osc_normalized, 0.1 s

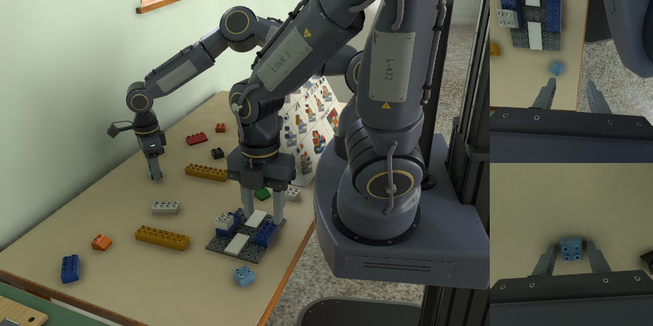R 637 -162 19, 0 0 -100, 55 -83 0, 48. L 262 200 160, 0 0 -100, -96 28 0, 48. Base. Camera 141 846 639, 20 -85 -49, -98 -18 -7

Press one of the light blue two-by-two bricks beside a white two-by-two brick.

[-0.001, 0.000, 0.005, -0.003, 0.007, 0.000, 0.85, 0.000, 0.000, 0.000, 0.000, 0.000, 0.000, 0.12, 0.000, 0.000, 0.000]
